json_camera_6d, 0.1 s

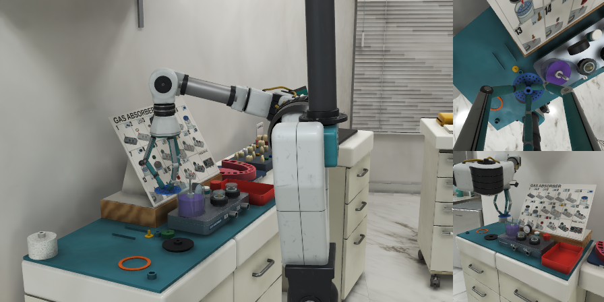R -167 97 1698, 2 97 24, 100 -2 -1, 14, tips 0 -13 198, 11 7 199, -12 6 199. Base. Camera 665, -1 -97 -24
{"arm": {"position": [-0.167, 0.097, 1.698], "rotation": [0.002, -0.237, 0.972, 1.000, -0.015, -0.006], "gripper": 0.014, "thumb": [0.000, -0.013, 0.198], "index": [0.011, 0.007, 0.199], "middle": [-0.012, 0.006, 0.199]}, "base": [0.000, 0.000, 0.000]}

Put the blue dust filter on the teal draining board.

{"arm": {"position": [-0.197, 0.142, 1.677], "rotation": [0.071, -0.243, 0.967, 0.997, 0.009, -0.071], "gripper": 0.000, "thumb": [0.000, -0.002, 0.195], "index": [-0.005, -0.001, 0.192], "middle": [0.005, -0.005, 0.191]}, "base": [0.000, 0.000, 0.000]}
